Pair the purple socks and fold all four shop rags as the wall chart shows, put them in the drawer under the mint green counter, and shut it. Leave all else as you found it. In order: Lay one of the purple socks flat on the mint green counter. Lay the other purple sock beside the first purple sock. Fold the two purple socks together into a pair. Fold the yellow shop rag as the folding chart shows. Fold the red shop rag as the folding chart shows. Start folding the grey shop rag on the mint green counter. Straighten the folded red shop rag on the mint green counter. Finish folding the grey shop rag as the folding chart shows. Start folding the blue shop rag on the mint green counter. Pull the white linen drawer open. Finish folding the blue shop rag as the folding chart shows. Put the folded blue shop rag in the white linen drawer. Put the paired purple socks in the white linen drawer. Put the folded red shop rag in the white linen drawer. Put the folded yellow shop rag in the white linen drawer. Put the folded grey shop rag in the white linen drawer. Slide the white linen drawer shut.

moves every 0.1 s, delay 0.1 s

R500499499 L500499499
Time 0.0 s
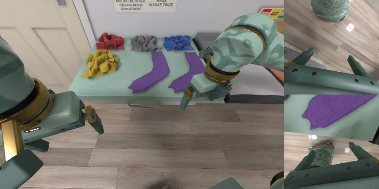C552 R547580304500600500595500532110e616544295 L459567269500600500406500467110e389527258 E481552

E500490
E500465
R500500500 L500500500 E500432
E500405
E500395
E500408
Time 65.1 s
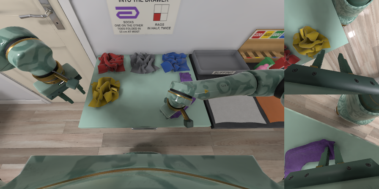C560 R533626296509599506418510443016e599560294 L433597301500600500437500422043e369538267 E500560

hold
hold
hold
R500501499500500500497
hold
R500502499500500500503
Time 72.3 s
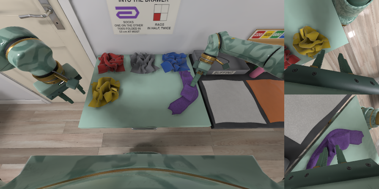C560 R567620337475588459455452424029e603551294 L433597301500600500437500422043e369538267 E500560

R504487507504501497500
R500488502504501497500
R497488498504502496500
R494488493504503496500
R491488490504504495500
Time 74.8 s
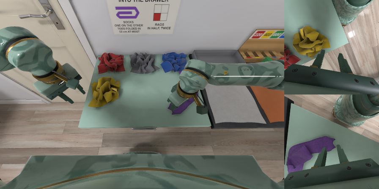C560 R536615299499600499419499441032e608552290 L433597301500600500437500422043e369538267 E500560

R493506490
R496504494
R498502497
hold
hold
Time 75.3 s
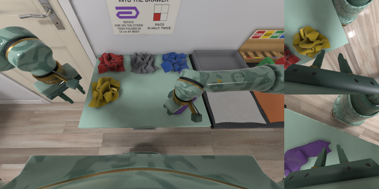C560 R533618296500600500418500443032e605555292 L433597301500600500437500423043e369538267 E500560

hold
R502501501500502500500
R505503503500503500500
R507507505500503500500
R509509506500504500500
R508510505500504500500
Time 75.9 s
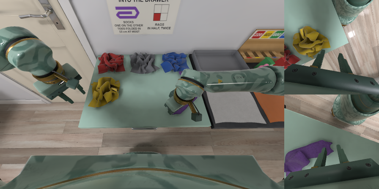C560 R535620297500600499416500446032e606556290 L433597301500600500437500422043e369538267 E500560

R506510504501503500500
R504510502
R502510500
R501509500
R500507500
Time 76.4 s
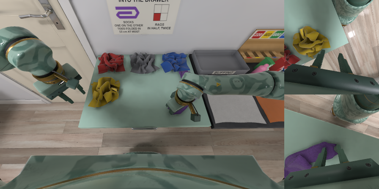C560 R538625299500600500414500449032e608558288 L433597301500600500437500422043e369538267 E500560

R500504500
R500501499500500500497
hold
R500501500499500500490
R500501499499500500494
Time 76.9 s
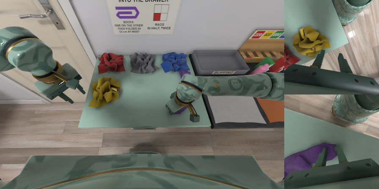C560 R538626299500600500414500449021e607559288 L433597301500600500437500422043e369538267 E500560

R500501499500500500504
hold
hold
hold
R500501500500500500490
R501501500500500500490
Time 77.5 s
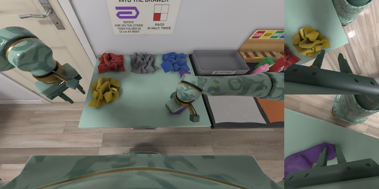C560 R538626299500600500414501449025e607559288 L433597301500600500437500423043e369538267 E500560

R501501499499500500490
R500501499499500500504
hold
hold
R501501499500500500490
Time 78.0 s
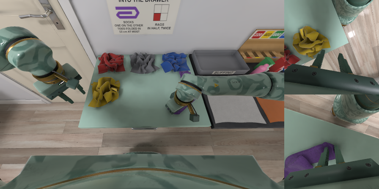C560 R538626299501600500414500449019e607559288 L433597301500600500437500422043e369538267 E500560

R501501499500500500490
R500501499500500500504
hold
hold
R500501499500500501494
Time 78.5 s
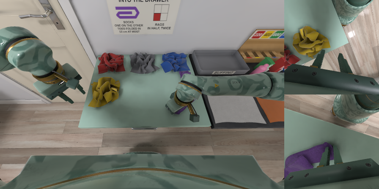C560 R538626299501600500414501449013e607559288 L433597301500600500437500422043e369538267 E500560

hold
hold
R500501499499500500504
R501501499499500500495
hold
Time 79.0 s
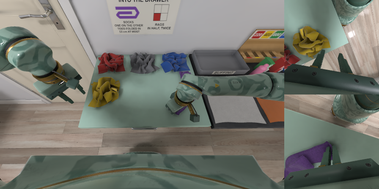C560 R538626299500600500414500449006e608559288 L433597301500600500437500422043e369538267 E500560

hold
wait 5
R502497501
R503492502500499499500
R505486503500497500500
R506482504500497500500
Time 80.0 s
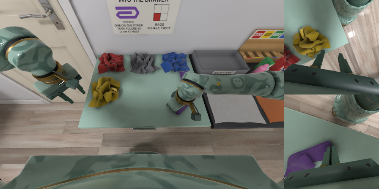C560 R539624300500600500415500448003e608558288 L433597301500600500437500422043e369538267 E500560

R507482506499497501500
R508483507498496501500
R510485509497495502500
R511485510496495503500
R512487511495495504500
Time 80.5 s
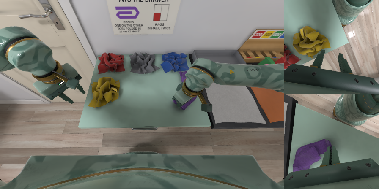C560 R543616303498600497419496442003e612552286 L433597301500600500437500422043e369538267 E500560

R512489511495495504500
R513490512495494505500
R513491513496494505500
R513493514496494504500
R514494515495494504500
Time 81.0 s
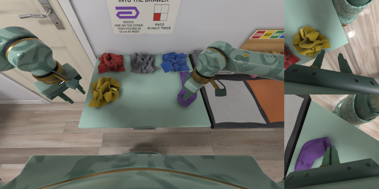C560 R549610310490599488426484435003e617548283 L433597301500600500437500422043e369538267 E500560

R514495515495494505500
R513497515495493505500
R512500515494493505500
R512503515493494506500
R512507516493494506500
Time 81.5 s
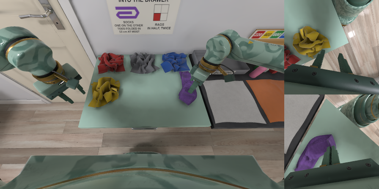C560 R556609318484596476436471429003e617546283 L433597301500600500437500422043e369538267 E500560

R511510515493493506500
R509511514493493505500
R508511512494494505500
R507511510496495504500
R506513508498495504500
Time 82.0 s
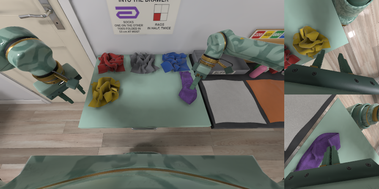C560 R561614326477590462448456427003e612548287 L433597301500600500437500422043e369538267 E500560

R505514507499496504500
R504514506499496504500
R503512504499497503500
R502508502499498502500
R501504501
